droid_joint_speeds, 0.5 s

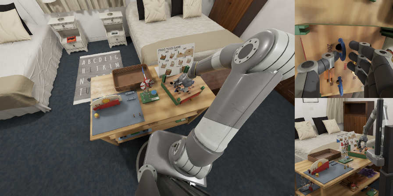R joints 17 30 18 113 -6 32 -53, 610 30 136, 19 17 -97, 73 64 25, 22, tips 0 -23 176, 30 20 178, 0 22 178, -30 20 178. Torso joints 783. Camera 7 173 837, 51 13 -85, 25 -97 0

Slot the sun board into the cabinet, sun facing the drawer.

[-0.05, -0.20, 0.03, 0.14, 0.02, 0.06, 0.06, 0.83, 0.000, -0.004, 0.000, 0.000, 0.005, 0.000, 0.000, 0.003, 0.000, 0.000, 0.007, 0.000, 0.000]
